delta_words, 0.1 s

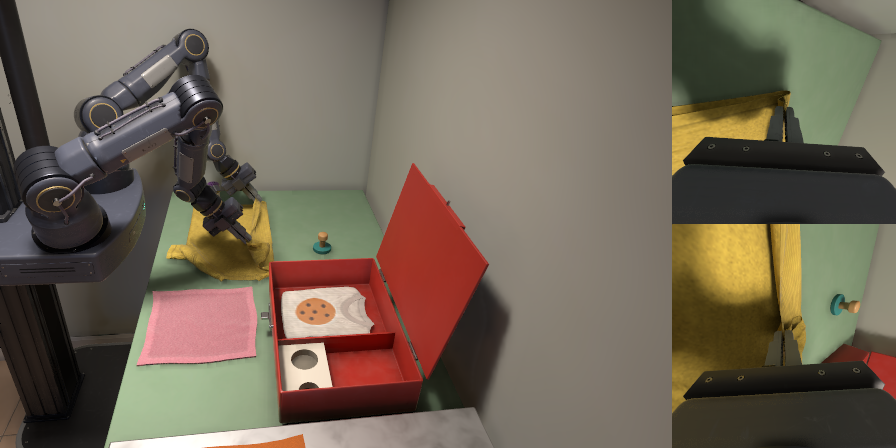R -207 767 1186, 64 76 10, 75 -65 12, 3. L -212 778 1452, 61 78 10, 77 -62 13, 3. Base. Camera 815, 4 51 86, 100 -7 0

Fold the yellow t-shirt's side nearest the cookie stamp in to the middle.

R away 1 tipaway 0 close 3 L down 1 tipaway 0 close 3
